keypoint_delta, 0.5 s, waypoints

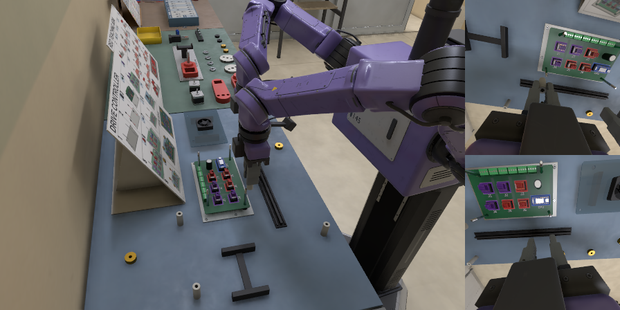R 55 566 781, 0 100 0, -35 0 94, 30. L 60 570 606, 1 100 0, -22 0 98, 15. Base. Camera 696, 2 64 77, 100 -3 0

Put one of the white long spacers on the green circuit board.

R506498501495500499507500502 L493507507500499485494499514 B500500500
